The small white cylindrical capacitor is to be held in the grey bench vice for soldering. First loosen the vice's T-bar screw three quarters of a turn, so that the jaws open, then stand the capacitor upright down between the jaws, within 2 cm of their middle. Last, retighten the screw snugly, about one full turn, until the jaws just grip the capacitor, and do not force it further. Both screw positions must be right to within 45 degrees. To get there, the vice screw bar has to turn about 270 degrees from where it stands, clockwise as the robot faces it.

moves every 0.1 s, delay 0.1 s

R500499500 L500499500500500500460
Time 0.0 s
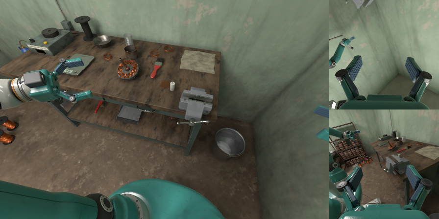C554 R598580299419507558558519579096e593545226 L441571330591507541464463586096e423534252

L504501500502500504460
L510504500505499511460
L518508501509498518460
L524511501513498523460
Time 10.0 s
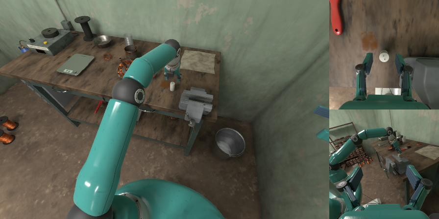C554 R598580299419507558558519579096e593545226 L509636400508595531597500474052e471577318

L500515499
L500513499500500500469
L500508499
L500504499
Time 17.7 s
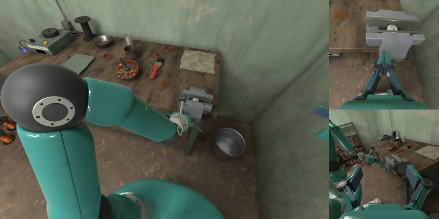C554 R598580299419507558558519579096e593545226 L520631338535561571593488464000e458539282

L481532504497497502500
L489536501497498501500
L495537499496499501500
L503537497496500502500
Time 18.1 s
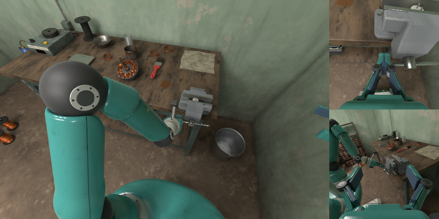C554 R598580299419507558558519579096e592545226 L515645340533564570594488468000e461544291

L513536494497501502500
L523530491497503502500
L529524489497505501500
L533515488499505500500
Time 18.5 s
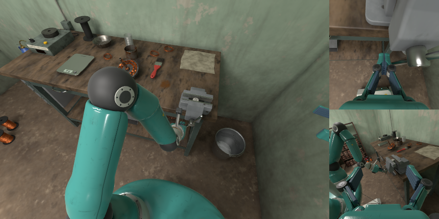C554 R598580298419507558558519579096e593545226 L522659338533567566593488466000e472553299

L536506487500505500500
L537497486500506500500
L536486488501506499500
L532477489502505499500
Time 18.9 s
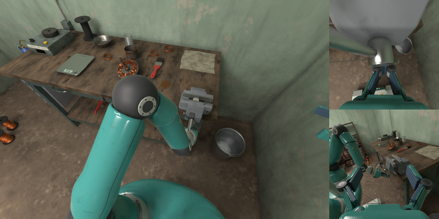C554 R598580298419507558558519579096e593545226 L536660333538567564591487459000e483556297

L528470492502504498500
L521464495502503498500
L513461498503501498500
L504459501503500497500
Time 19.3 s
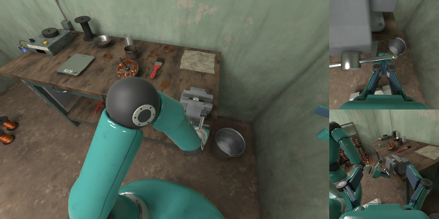C554 R598580299419507558558519579096e593545226 L545649330542565563588487455000e484550290

L497458504503499497500
L488462507503498498500
L481468509503497499500
L480478509502497499500
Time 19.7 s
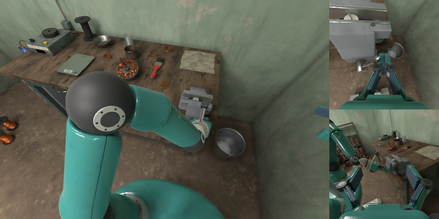C554 R598580299419507558558519579096e593545227 L542634332543561566589485457000e474543284

L484484508502497499500
L487490505
L489495503500498500500
L491496504
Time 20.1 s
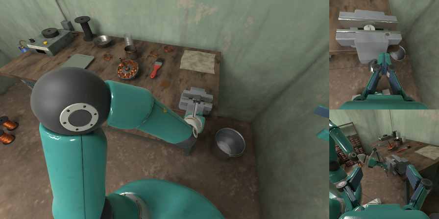C554 R598580299419507558558519579096e593545226 L535629334541560569590485460000e466540282

L492497503500499500500
L495498502
L497499501
hold
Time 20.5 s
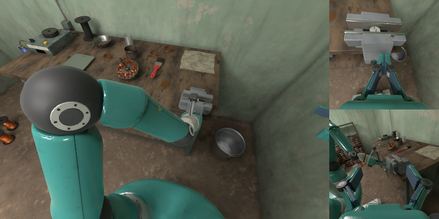C554 R598580299419507558558519579096e593545226 L533628335540560569591484461000e464539282

L499499500
L499499500
L496499501500499500500
L494499502
hold
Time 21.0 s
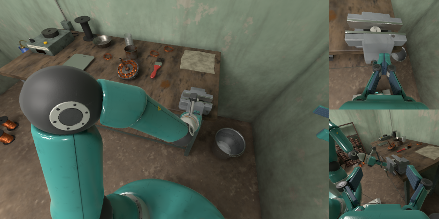C554 R598580299419507558558519579096e593545226 L532628336540560569591485461000e464539282

L497498501
hold
hold
L496499501500499500500
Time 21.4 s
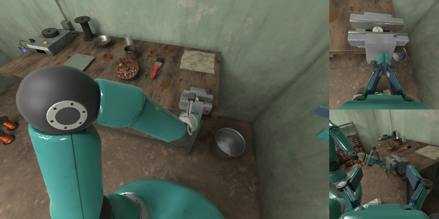C554 R598580299419507558558519579096e593545226 L531628336540560570591485462000e463539282

L493499502
hold
hold
hold
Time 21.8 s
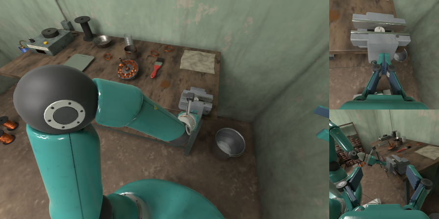C554 R598580299419507558558519579096e592545226 L530628336539560570591485462000e462539282

L498492493499499501500
L497485485
L491476480498501501500
L483470482498501501540
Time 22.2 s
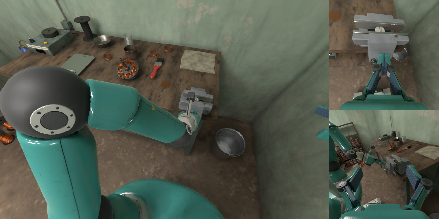C554 R598580298419507558558519579096e593545226 L529625333538561570592485463000e460537278

L473469488499500501540
L466471493499500501540
L462475497499500501540
L459479499499500501540
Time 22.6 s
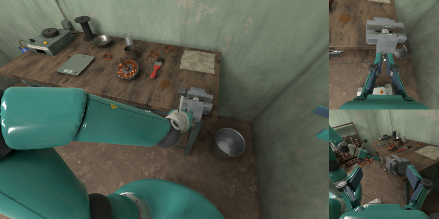C554 R598580299419507558558519579096e593545226 L518613328538563568592485463017e443533268

L460482500499500500540
L463486500499500500540
L470490500499500501537
L478493501
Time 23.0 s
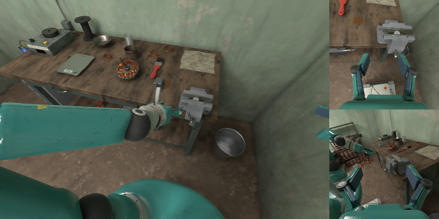C554 R598580299419507558558519579096e593545226 L501605328538564567591485463073e425534256

L488495501
hold
L500499500
hold
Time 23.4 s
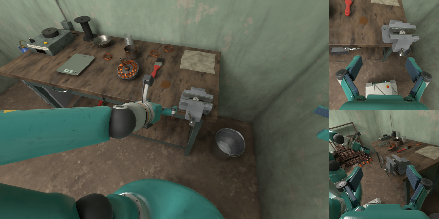C554 R598580299419507558558519579096e593545226 L495604328538564567592485462096e420535251

hold
hold
hold
hold
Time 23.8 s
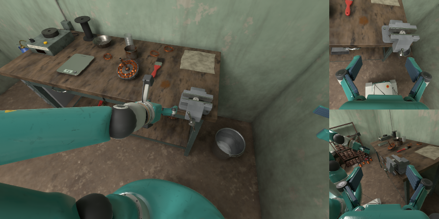C554 R598580299419507558558519579096e593545226 L495604328537564567592486463096e420535252

hold
hold
hold
hold
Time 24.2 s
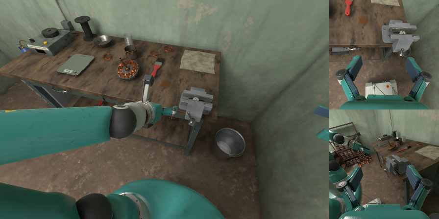C554 R598580299419507558558519579096e593545226 L495604328537564567592486463096e420535252

done
